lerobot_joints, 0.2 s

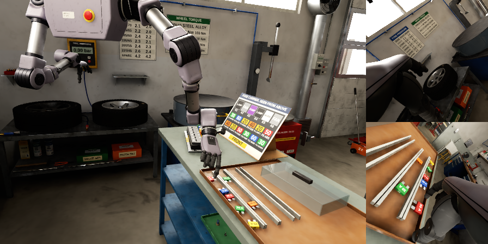R joints -56 41 85 35 -70 154, -134 -571 44, -12 16 -98, -91 -40 4, 51, tips 15 1 124, 25 91 126, 5 43 74, -11 40 66, -27 38 59. L joints -25 5 135 0 -45 -2, 408 288 310, 47 8 -88, -88 10 -46, 96, tips 15 12 123, 26 -105 124, 5 -106 125, -16 -106 122, -40 -102 103. Torso joints 714. Base. Camera -1007 -579 508, 95 14 -29, 16 -99 5
{"right_j1.pos": -56.0, "right_j2.pos": 40.6, "right_j3.pos": 85.0, "right_j4.pos": 34.8, "right_j5.pos": -70.1, "right_j6.pos": 153.8, "right_grip.pos": 53, "right_thumb_x.pos": 15.1, "right_thumb_y.pos": 1.0, "right_thumb_z.pos": 124.3, "right_index_x.pos": 24.5, "right_index_y.pos": 91.2, "right_index_z.pos": 125.7, "right_middle_x.pos": 5.0, "right_middle_y.pos": 43.4, "right_middle_z.pos": 74.5, "right_ring_x.pos": -11.3, "right_ring_y.pos": 39.9, "right_ring_z.pos": 66.1, "right_little_x.pos": -27.1, "right_little_y.pos": 37.7, "right_little_z.pos": 59.4, "left_j1.pos": -25.0, "left_j2.pos": 4.9, "left_j3.pos": 135.1, "left_j4.pos": -0.2, "left_j5.pos": -45.0, "left_j6.pos": -2.3, "left_grip.pos": 100, "left_thumb_x.pos": 15.0, "left_thumb_y.pos": 12.0, "left_thumb_z.pos": 123.1, "left_index_x.pos": 25.9, "left_index_y.pos": -105.4, "left_index_z.pos": 124.4, "left_middle_x.pos": 5.0, "left_middle_y.pos": -106.2, "left_middle_z.pos": 125.3, "left_ring_x.pos": -16.1, "left_ring_y.pos": -106.3, "left_ring_z.pos": 121.7, "left_little_x.pos": -39.7, "left_little_y.pos": -102.0, "left_little_z.pos": 103.2, "t1.pos": 713.7, "forward.pos": 0.0, "left.pos": 0.0, "turn_left.pos": 0.0}

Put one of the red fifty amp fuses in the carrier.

{"right_j1.pos": -52.5, "right_j2.pos": 40.3, "right_j3.pos": 77.6, "right_j4.pos": 40.2, "right_j5.pos": -71.3, "right_j6.pos": 148.5, "right_grip.pos": 39, "right_thumb_x.pos": 15.1, "right_thumb_y.pos": 12.0, "right_thumb_z.pos": 112.3, "right_index_x.pos": 23.5, "right_index_y.pos": 81.2, "right_index_z.pos": 114.7, "right_middle_x.pos": 5.0, "right_middle_y.pos": 43.4, "right_middle_z.pos": 74.6, "right_ring_x.pos": -11.5, "right_ring_y.pos": 39.9, "right_ring_z.pos": 66.2, "right_little_x.pos": -27.3, "right_little_y.pos": 37.7, "right_little_z.pos": 58.9, "left_j1.pos": -25.0, "left_j2.pos": 4.9, "left_j3.pos": 135.0, "left_j4.pos": -0.2, "left_j5.pos": -45.0, "left_j6.pos": -2.3, "left_grip.pos": 100, "left_thumb_x.pos": 15.0, "left_thumb_y.pos": 11.9, "left_thumb_z.pos": 123.1, "left_index_x.pos": 25.9, "left_index_y.pos": -105.4, "left_index_z.pos": 124.4, "left_middle_x.pos": 5.0, "left_middle_y.pos": -106.2, "left_middle_z.pos": 125.3, "left_ring_x.pos": -16.1, "left_ring_y.pos": -106.3, "left_ring_z.pos": 121.7, "left_little_x.pos": -39.7, "left_little_y.pos": -102.0, "left_little_z.pos": 103.2, "t1.pos": 713.8, "forward.pos": 0.0, "left.pos": -0.1, "turn_left.pos": 0.0}
